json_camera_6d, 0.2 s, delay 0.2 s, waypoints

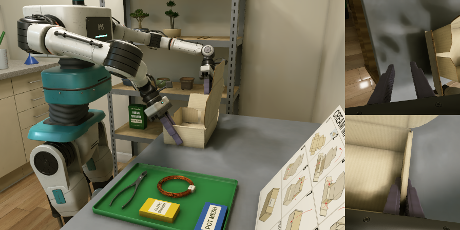R 27 93 1076, 55 83 9, -32 31 -89, 9. L 174 -63 1409, -3 98 -19, -35 -19 -92, 36. Base. Camera 454, -1 -95 -32
{"right": {"position": [0.027, 0.093, 1.076], "rotation": [0.772, -0.460, -0.438, -0.325, 0.307, -0.895], "gripper": 0.009}, "left": {"position": [0.174, -0.063, 1.409], "rotation": [0.934, -0.037, -0.355, -0.355, -0.188, -0.916], "gripper": 0.036}, "base": [0.000, 0.000, 0.000]}

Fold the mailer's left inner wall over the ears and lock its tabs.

{"right": {"position": [0.027, 0.096, 1.076], "rotation": [0.772, -0.460, -0.439, -0.325, 0.308, -0.894], "gripper": 0.000}, "left": {"position": [0.170, -0.044, 1.399], "rotation": [0.935, -0.040, -0.353, -0.355, -0.183, -0.917], "gripper": 0.036}, "base": [0.000, 0.000, 0.000]}
